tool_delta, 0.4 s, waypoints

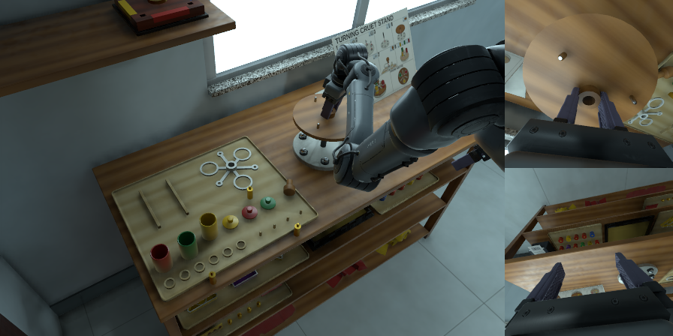R 631 779 767, -23 91 35, -84 0 -54, 94. L 245 750 952, -13 98 11, -65 0 -76, 37. Base. Camera 923, 0 73 68, 100 0 0

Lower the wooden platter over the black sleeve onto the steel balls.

R499500499 L502500514500500500490 B500500500
